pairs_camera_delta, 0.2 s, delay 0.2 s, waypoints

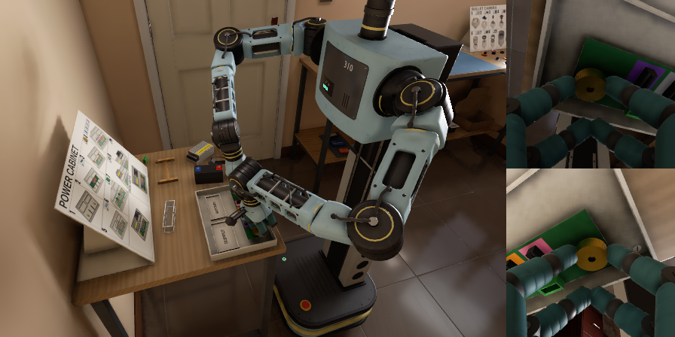R -27 67 1001, 22 78 58, 22 -62 75, 19, tips 19 -16 130, 19 19 131, -19 6 126, -19 -6 126. L 23 164 885, 17 66 73, -61 -51 61, 19, tips 19 17 130, 19 -18 131, -19 -5 126, -19 6 126. Base. Camera 733, 2 -77 -64

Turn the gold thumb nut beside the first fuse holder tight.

R: position x=-2 y=+5 z=-6 rotation rx=-0.2 ry=+19.6 rz=+16.8 grip=-15 thumb thumb_x=+0 thumb_y=+8 thumb_z=-2 index index_x=+0 index_y=-13 index_z=-4 middle middle_x=+0 middle_y=+0 middle_z=+1 ring ring_x=+0 ring_y=+0 ring_z=+1 | L: position x=+2 y=+4 z=-5 rotation rx=-0.3 ry=+19.5 rz=+16.6 grip=-15 thumb thumb_x=+0 thumb_y=-19 thumb_z=-8 index index_x=+0 index_y=+29 index_z=-14 middle middle_x=+0 middle_y=+14 middle_z=-7 ring ring_x=+0 ring_y=-14 ring_z=-7 | base forward=+0 left=+0 turn_left=+0.0
